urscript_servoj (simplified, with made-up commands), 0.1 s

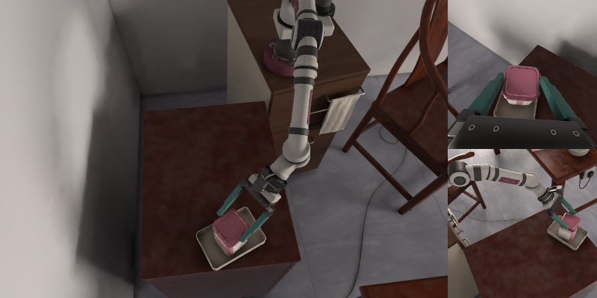R joints 14 73 49 -75 41 -100, 636 -286 131, 42 -64 -64, -84 -55 0, 77. Camera 887 -336 917, -52 6 -86, 11 99 0
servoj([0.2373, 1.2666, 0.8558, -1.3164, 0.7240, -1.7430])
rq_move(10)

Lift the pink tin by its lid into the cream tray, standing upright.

servoj([0.2401, 1.2643, 0.8636, -1.3094, 0.7145, -1.7386])
rq_move(0)
